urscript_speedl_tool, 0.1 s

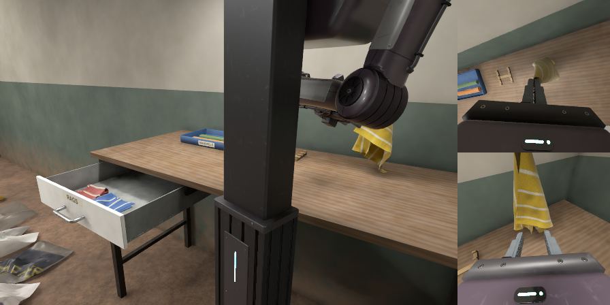R 406 154 877, 80 44 40, 45 0 -89, 43. L 519 -24 949, 3 95 31, 57 24 -79, 2. Base. Camera 1202, 0 28 96, 100 0 0

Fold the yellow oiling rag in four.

speedl(in_tool([0.000, 0.000, 0.000, 0.00, 0.00, 0.00]), a=5) # right
rq_move(155) # right
speedl(in_tool([0.004, -0.005, -0.019, 0.00, 0.00, 0.00]), a=5) # left
rq_move(255) # left
set_base([0.000, 0.000, 0.00])
